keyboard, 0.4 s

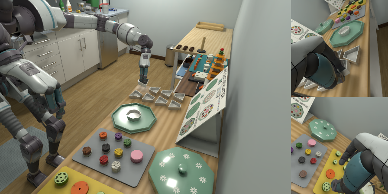R -280 363 450, 0 100 0, 92 0 -40, 28, tips 21 25 153, 22 91 155, 9 54 93. L 10 570 1088, 0 99 -16, -10 16 98, 0, tips 22 -49 153, 33 -67 154, 10 -66 154. Base. Camera 647, 3 55 84, 100 -5 0

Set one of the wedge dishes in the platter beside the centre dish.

R> x1 L> a9 r3 s62 i2 q19
